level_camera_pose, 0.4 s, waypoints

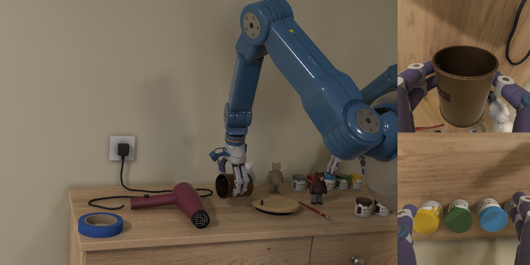R 577 386 1645, 0 100 0, -95 0 -33, 126, tips 0 -75 146, 12 74 147, -12 74 147. L 127 393 1371, 2 96 28, -50 -24 83, 67, tips 0 43 145, 12 -41 147, -12 -41 147. Camera 467, 1 17 98, 100 -8 0
R644597661500600500405500467126t500500500i500500500m500500500 L532598593502596528450476583067t500500500i500500500m500500500

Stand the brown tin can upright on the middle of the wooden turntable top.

R644596661500600500405500467126 L534581593501596528450476583053t500493500i500505500m500505500
